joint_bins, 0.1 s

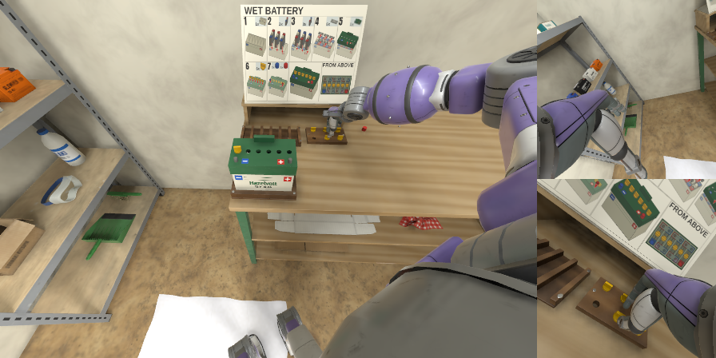R joints 109 69 -124 80 49 -33 74, 527 -514 899, 5 -3 -100, 87 -50 5, 7, tips 15 31 124, 15 63 125, 6 44 74, -10 40 66. L joints 3 54 49 134 69 -98 15, 331 398 1096, 0 0 -100, -100 0 0, 96, tips 15 12 123, 21 -106 124, 4 -106 125, -13 -107 122. Torso joints 488. Base. Head -27 53. Camera 121 -34 1371, 53 -28 -80, -46 -89 0

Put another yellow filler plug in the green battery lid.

125 127 128 126 126 129 131 19 128 128 128 128 128 128 128 128 128 128 128 128 128 128 128 128 128 128 128 255 128 128 128 128 128 128 128 128 128 128 128 128 128 128 128 128 128 128
